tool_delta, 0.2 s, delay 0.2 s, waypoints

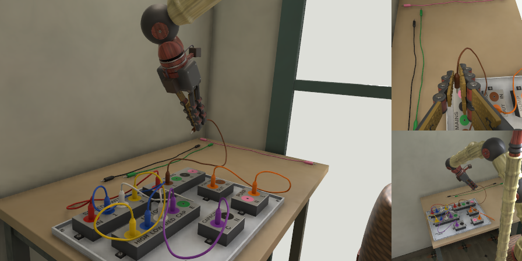R 11 145 773, 33 82 46, 81 0 -58, 10. Camera 316, 1 22 98, 100 -6 0

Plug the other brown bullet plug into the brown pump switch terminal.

R479553504534519457495
